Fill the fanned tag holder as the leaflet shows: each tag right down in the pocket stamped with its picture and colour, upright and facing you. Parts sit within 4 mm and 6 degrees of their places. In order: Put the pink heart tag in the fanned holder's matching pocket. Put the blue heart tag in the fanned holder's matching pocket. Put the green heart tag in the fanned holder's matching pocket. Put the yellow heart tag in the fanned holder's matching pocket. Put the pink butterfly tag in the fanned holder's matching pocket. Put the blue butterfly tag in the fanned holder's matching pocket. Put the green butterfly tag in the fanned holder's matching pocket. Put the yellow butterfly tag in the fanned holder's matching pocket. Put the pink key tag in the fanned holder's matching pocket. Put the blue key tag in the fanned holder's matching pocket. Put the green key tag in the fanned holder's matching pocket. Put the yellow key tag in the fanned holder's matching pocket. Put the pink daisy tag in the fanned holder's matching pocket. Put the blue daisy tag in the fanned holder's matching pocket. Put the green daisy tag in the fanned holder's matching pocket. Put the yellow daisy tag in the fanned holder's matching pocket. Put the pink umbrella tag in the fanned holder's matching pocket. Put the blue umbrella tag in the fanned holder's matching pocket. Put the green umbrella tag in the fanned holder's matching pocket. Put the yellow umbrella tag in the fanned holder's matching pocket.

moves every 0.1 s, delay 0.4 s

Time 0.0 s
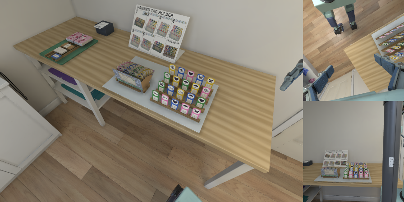C551 R604575307500600500430500571138e552500236 E546552

hold
R500498500
R500493500e500493500
R500485500e500484500
R500479500e500479500
R500475500e500479500
R500475500e500480500
R500478500e500480500
R500481500e500480500
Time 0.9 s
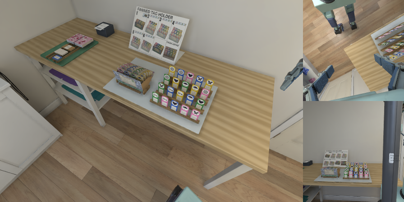C551 R604574307500600500430500571138e552500236 E546552

R500480500e500480500
R500480500e500480500
R500481500e500480500
R500481500e500479500
R500480500e500479500
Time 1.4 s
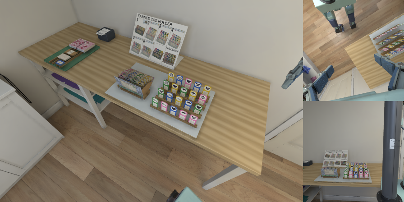C551 R604573307500600500430500571138e552500236 E546552

R500483500e500480500
R500489500e500483500
hold
hold
hold
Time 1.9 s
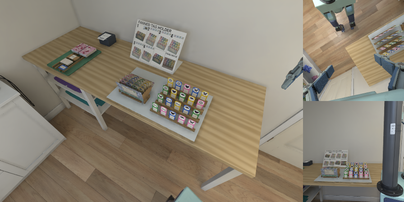C551 R604573307500600500430500571138e552501236 E546552

hold
hold
hold
B500501500
B501503501
B501506501
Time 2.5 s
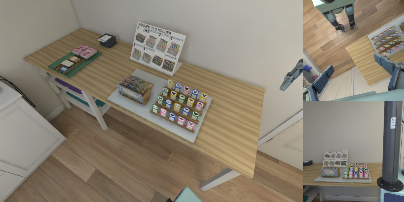C551 R604575307500600500430500571138e552500236 E546552

B501508502
R500500500 B502510502
B502511503
B502514503
B503516504
B503518504
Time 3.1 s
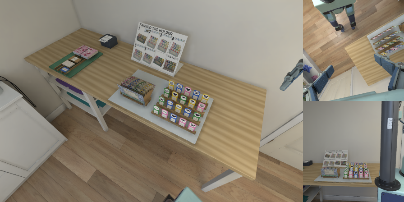C551 R604575307500600500430500571138e552500236 E546552

B503519504
B504521504
B504523505
B504525506
B505526506
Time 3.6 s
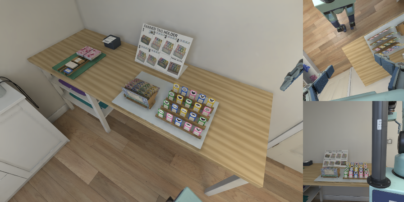C551 R604575307500600500430500571138e552500236 E546552

B505527506
B505529507
B505531507
B506533507
B506533508
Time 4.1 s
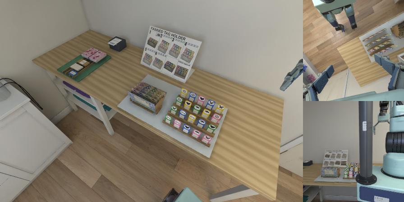C551 R604575307500600500430500571138e553500235 E546552

B506534508
B506536508
B506537508
B506537509
B507537509
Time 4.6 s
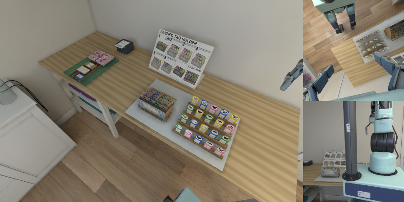C551 R604575307500600500430500571138e553500234 E546552

B507538509
B507539508
B507540509
B507541509
B506541509
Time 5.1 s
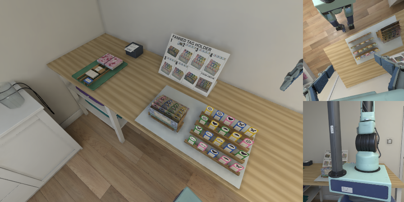C551 R604575307500600500430500571138e553500234 E546552

B506540509
B507540509
B507540509
B507541509
B507541510
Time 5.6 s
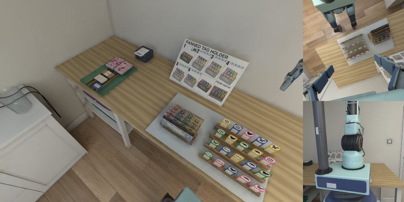C551 R604575307500600500430500571138e554500234 E546552

B507540509
B507538509
B507537509
B506537508
B506537508
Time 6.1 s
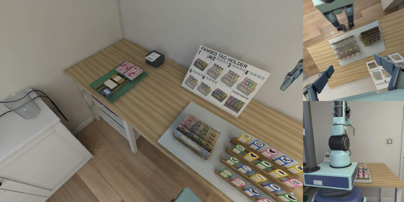C551 R604575307500600500430500571138e552500236 E546552

B506536508
B506534508
B506533508
B506532507
B505531507
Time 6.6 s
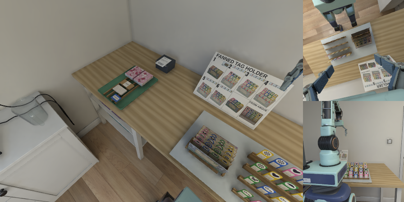C551 R604575307500600500430500571138e554500234 E546552

B505530507
B505528506
B505526506
B504525506
B504523505
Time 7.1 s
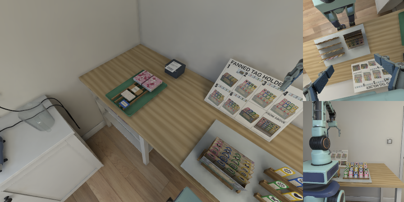C551 R604575307500600500430500571138e553500235 E546552

B504522504
B503519504
B503517504
B503516504
B503515504
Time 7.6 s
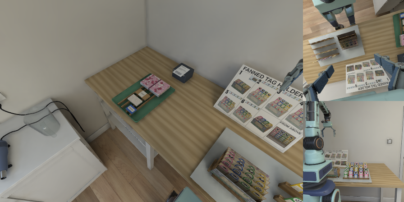C551 R605575307500600500430500571138e553500235 E546552

B502512503
B501510502
B501508501
B501506501
hold
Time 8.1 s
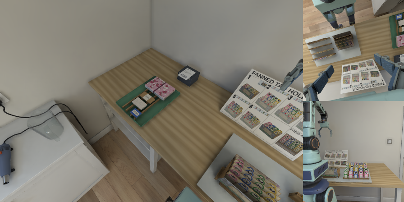C551 R604575307500600500430500571138e553500235 E546552

B500501501
hold
hold
hold
hold
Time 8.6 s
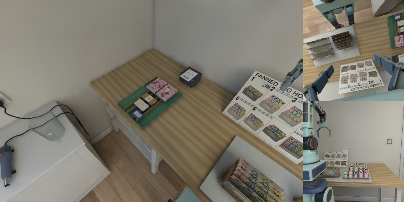C551 R604575307500600500430500571138e552500236 E546552

E495499
E477497
E447494
E414491
E385488
E365486
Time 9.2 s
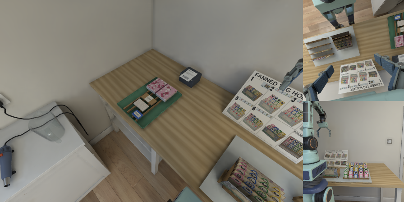C551 R604575308500600500429500570138e552500237 E545551

E359485
E367486
E388488
E419491
E453495
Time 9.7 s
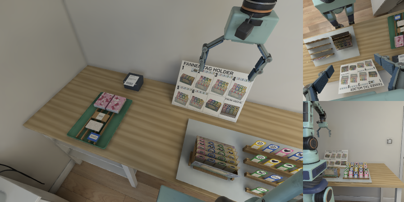C548 R550576349500600500403500524138e542501262 E514548

hold
hold
hold
hold
hold
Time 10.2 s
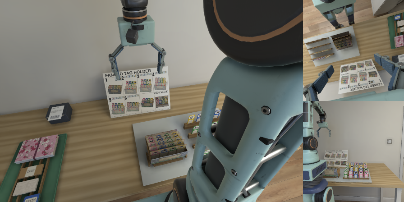C545 R487577358500600500403500475138e522503278 E486545

hold
R511506504500495500460
R522513508500490500460
R532519511500485500460
R538522513500482500460
R541523514500481500460
R541523514500481500460
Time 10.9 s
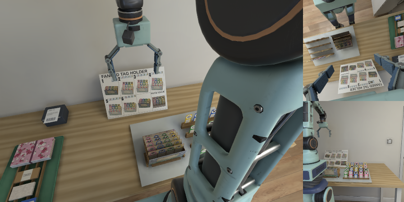C545 R487578359500600500404500471136e522503278 E485545

R541524514501481499460
R540524513501481499460
R541523513500481500466
R540523514500481500500
R541523515501481499500
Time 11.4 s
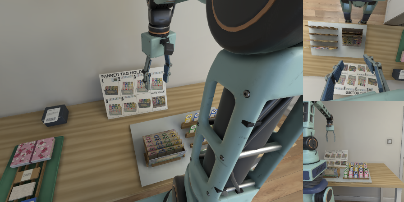C545 R507589366499600499419499441069e524503281 E485545

R540523514501481499500
R540523513501481499500
R540523514500481499500
R541523514500481500500
R540523514501481500500
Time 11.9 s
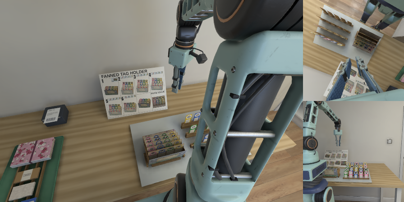C545 R530603373499600499445499416020e529505290 E485545

R541523513501481499500
R540523514501481499500
R540525514501481500500
R540528514500481500500
R537533513500483499500
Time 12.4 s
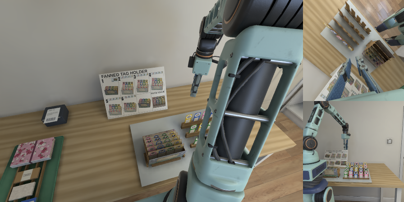C545 R552616381499600499479499402020e537510302 E485545

R532541511501485499500
R523547508501489499500
R515549505501493499500
R507542503501496499500
R502530501
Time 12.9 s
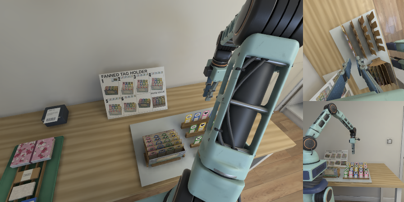C545 R574631389499600499514499401020e550520315 E485545

R500517500
hold
hold
hold
R499507500
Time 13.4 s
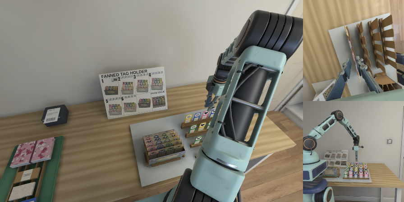C545 R582655391500600499526499404020e558532325 E485545

R499514500
R499516500
R499514499
R500508499
hold
